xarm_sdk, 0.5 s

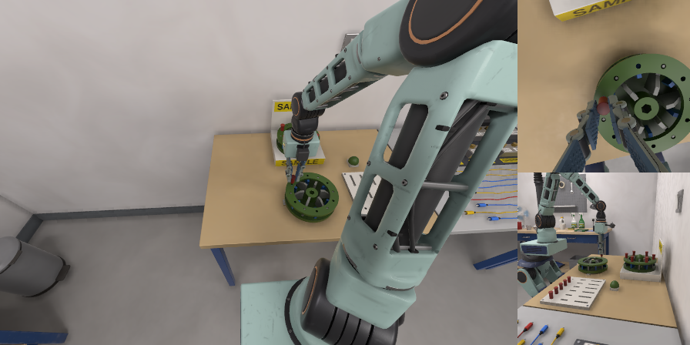R 439 -22 913, 0 0 -100, -1 -100 0, 17. Base. Camera -3 130 1462, 65 -4 -76, -6 -100 0
arm.set_servo_cartesian([438.6, -21.6, 913.4, 179.8, 0.1, -0.5])
arm.set_gripper_position(103)
base.move(0.0, 0.0, 0.0)

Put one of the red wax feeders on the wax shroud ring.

arm.set_servo_cartesian([438.7, -21.9, 897.4, 180.4, 0.1, -0.5])
arm.set_gripper_position(0)
base.move(-0.1, -0.1, 0.0)
